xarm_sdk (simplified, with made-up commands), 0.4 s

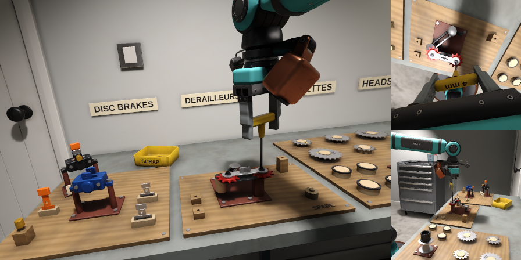R 515 -4 989, 0 0 -100, 26 -97 0, 75. Camera 175 264 1108, 91 -33 -26, -36 -93 -8
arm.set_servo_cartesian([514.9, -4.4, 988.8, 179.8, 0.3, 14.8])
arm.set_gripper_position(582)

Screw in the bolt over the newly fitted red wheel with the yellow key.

arm.set_servo_cartesian([515.0, -4.4, 990.7, 179.8, 0.4, 13.1])
arm.set_gripper_position(505)
